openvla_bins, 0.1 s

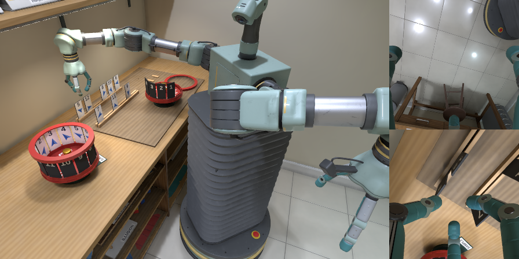R -540 -185 1179, -2 80 61, 97 16 -17, 39, tips 0 -27 146, 24 14 146, -24 14 147. L 315 163 494, -3 79 61, -43 -56 71, 142, tips 0 82 147, 71 -41 147, -71 -41 147. Base. Camera 759, 3 -79 -61

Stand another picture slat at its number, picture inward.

125 138 133 128 129 130 69 128 128 128 128 128 128 128 128 128 128 128 128 128 128 128 255 128 128 128 128 128 128 128 128 128 128 128 128
